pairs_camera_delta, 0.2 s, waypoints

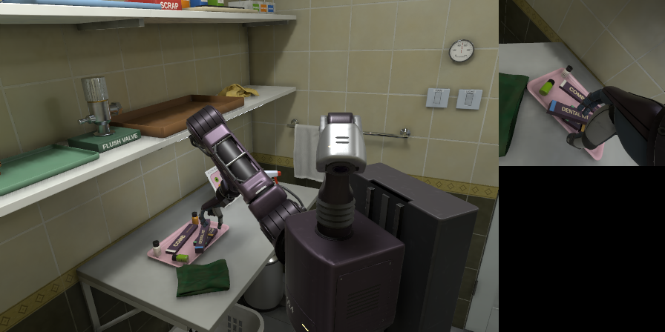R -127 202 1160, 4 93 36, -92 -10 37, 40, tips 12 13 105, 20 66 105, 5 65 105, -8 34 55, -18 33 50. Base. Camera 1564, -4 -93 -37

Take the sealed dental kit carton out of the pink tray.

position x=-42 y=+6 z=+65 rotation rx=-0.5 ry=-18.7 rz=-7.3 grip=+2 thumb thumb_x=+0 thumb_y=-1 thumb_z=+0 index index_x=+0 index_y=+1 index_z=+0 middle middle_x=+0 middle_y=+1 middle_z=+0 ring ring_x=+0 ring_y=+0 ring_z=+0 little little_x=+0 little_y=+0 little_z=-1 | base forward=+0 left=+0 turn_left=+0.0
